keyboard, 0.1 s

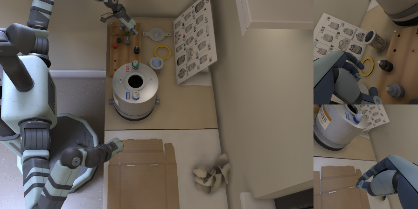R -60 1216 330, 0 100 0, 74 0 68, 0, tips 13 37 104, 14 46 105, 5 37 57, -8 35 50. L -22 1363 993, 6 100 0, -88 5 48, 28, tips 13 -11 90, 13 -67 91, 5 -36 62, -8 -34 55. Base. Camera 2264, 8 91 40, 100 -9 0

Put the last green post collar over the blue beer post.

L> a2 f16 w17 q2
